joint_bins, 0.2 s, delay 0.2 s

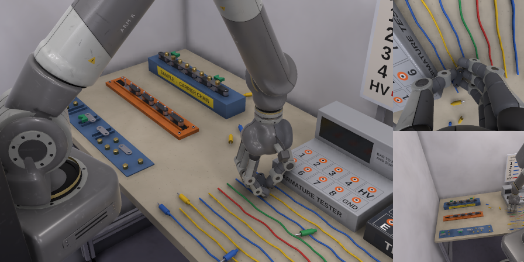R joints 35 35 14 117 -24 34 -159, 497 -187 829, 0 0 -100, -76 64 0, 12, tips 0 -16 174, 30 7 175, 0 19 179, -30 14 178. Torso joints 748. Camera -289 -621 1557, 65 52 -55, 61 -79 -3

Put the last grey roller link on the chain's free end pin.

110 113 126 130 136 142 162 0 128 128 128 128 128 128 128 128 128 128 128 128 128
